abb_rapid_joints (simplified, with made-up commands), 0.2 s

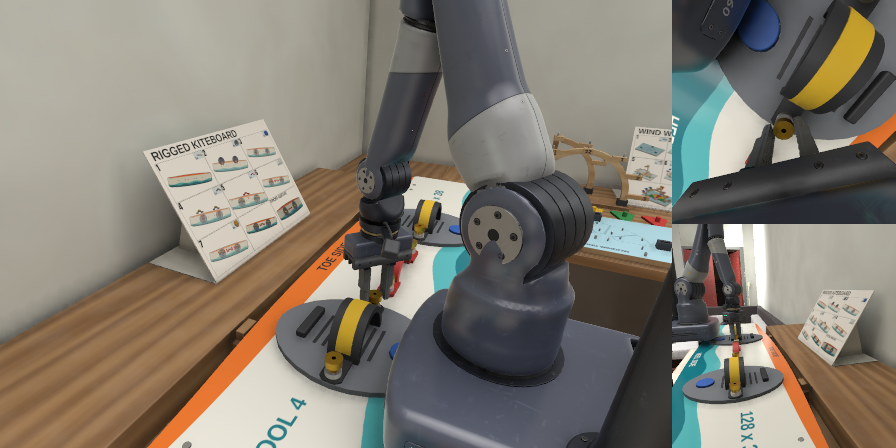R joints 29 33 131 -1 16 -165, 269 -115 56, 0 0 -100, 68 73 0, 30. Torso joints 594. Base. Camera 83 482 477, 37 -83 -42, -91 -42 3
MoveAbsJ [28.7,33.0,130.8,-0.7,16.2,-165.3], v10, fine, tool0;
g_MoveTo 30.1;
Set_torso [594.0];
Set_base [0.0,0.0,0.0];

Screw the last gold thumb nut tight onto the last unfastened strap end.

MoveAbsJ [28.7,33.0,131.0,-0.7,16.1,-153.4], v10, fine, tool0;
g_MoveTo 15.1;
